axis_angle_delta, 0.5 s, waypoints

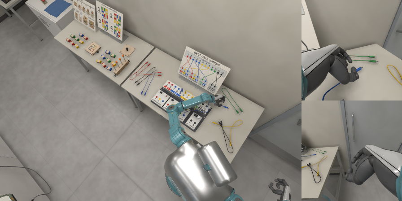R 380 -321 1059, 6 71 -71, 100 -8 0, 9, tips 17 30 106, 18 64 108, 6 44 74. L 589 274 914, 17 -60 -78, -97 -25 -1, 9, tips 17 -30 106, 18 -64 108, 6 -43 74. Base. Camera -99 71 2387, 13 39 -91, 80 -58 -13

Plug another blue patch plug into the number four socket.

right position: 0.0 0.0 0.0; rotation: 0.92 -0.33 0.20 0.1; gripper: 0.9; thumb: 0.0 0.0 0.0; index: 0.0 0.0 -0.1; middle: -0.1 0.0 0.0
left position: 2.7 0.6 -2.8; rotation: 0.11 0.07 0.99 10.9; gripper: 0.9; thumb: 0.0 0.0 0.1; middle: 0.0 0.0 0.0
base: 0.0 0.0 0.0
